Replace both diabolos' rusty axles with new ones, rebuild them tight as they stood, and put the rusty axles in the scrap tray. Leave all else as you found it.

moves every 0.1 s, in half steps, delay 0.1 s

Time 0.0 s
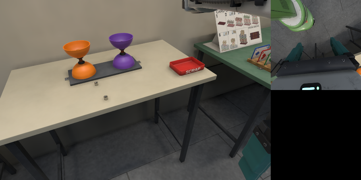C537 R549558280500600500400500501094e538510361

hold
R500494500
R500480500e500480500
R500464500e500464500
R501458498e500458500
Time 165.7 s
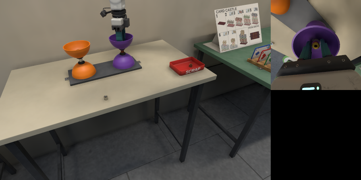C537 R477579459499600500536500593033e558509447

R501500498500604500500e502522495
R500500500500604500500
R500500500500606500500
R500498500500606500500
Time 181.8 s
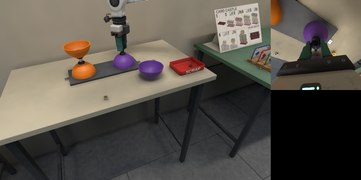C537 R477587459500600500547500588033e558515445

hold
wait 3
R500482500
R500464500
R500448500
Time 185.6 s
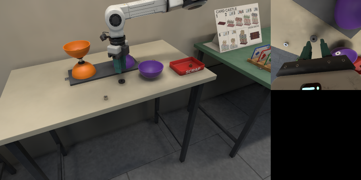C537 R477594422500600500547500588032e556523442

R500424581
R500436592
R502448597e512468508
R501470595
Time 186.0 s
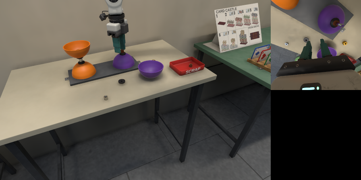C537 R477577439500600500547500588032e559512446

R501492586
R500520564
R501542538
R500560515
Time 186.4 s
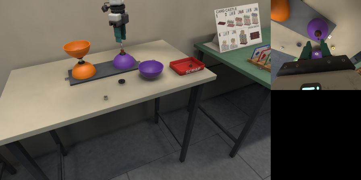C537 R477575457501600500547500588032e559509447

R500564504
R500554500
R500538500
R501520498
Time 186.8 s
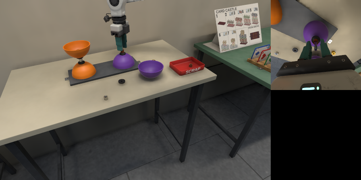C537 R477587459500600500547500588032e557515445

R501506498
hold
R500500500499500502468
hold
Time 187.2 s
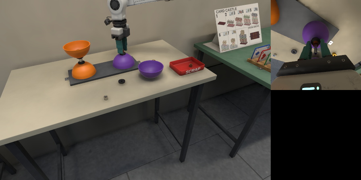C537 R478590459500600500547500588032e557517445

hold
hold
hold
hold
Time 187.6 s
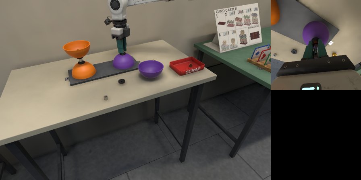C537 R477590459500600500547501588017e558517445

hold
hold
R500486500
R500470500
R500456500
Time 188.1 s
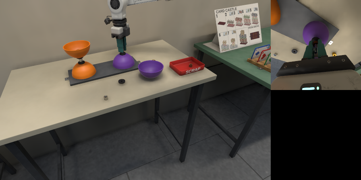C537 R477588459500600500547501588017e558516445

R500450500
R501448498
R503448499
R516460498
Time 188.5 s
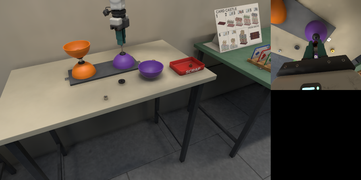C537 R477578459500600500547501588017e559511446

R532476493
R557494486e557502491
R580508484e576512482
R594520481e591516473
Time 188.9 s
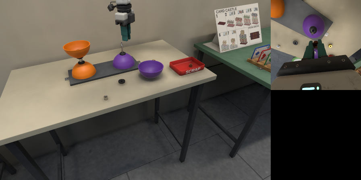C537 R487574457500600500547500588017e566508446

R598526478
R598530478
R598532478
R597534480
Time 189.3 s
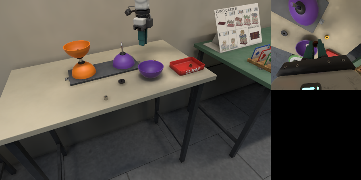C537 R507580453499600500547500588017e586511439

R597536480
R595538479
R595538479
R595538479e572508434
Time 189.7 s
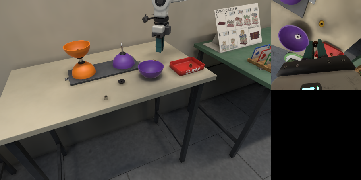C537 R528588449499600500547501588017e604513428

R594538481e569506430
R592536482e560506431
R584534483e550500437
R566528486
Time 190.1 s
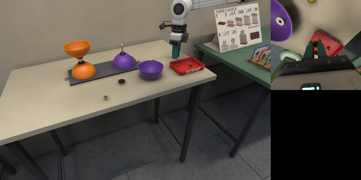C537 R548596445500600499547501588017e619514413

R544518489
R522508495
hold
hold
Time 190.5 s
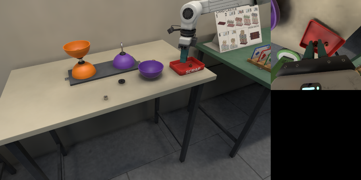C537 R556600443500600499547501588017e625514405

R500500500
R500502500
R499512502
R497524501
R497536501
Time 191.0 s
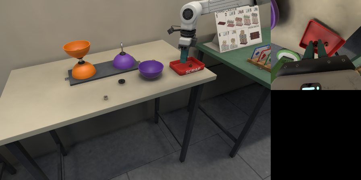C537 R556601443500600499547501588017e625515406

R498540499
R500534500
R500524500502500501512
R500514500
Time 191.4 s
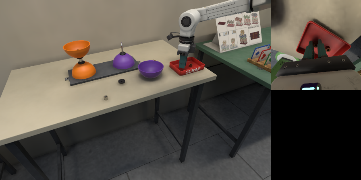C537 R556609443500600499547501588017e623519406

hold
hold
hold
hold
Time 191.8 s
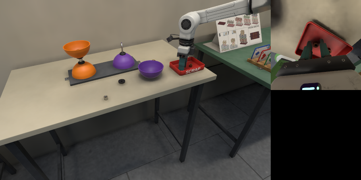C537 R556611443500600500547500588029e623520405

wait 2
R500476500
R498452499500500500507
R487438499e505474509
R469438497e494480519
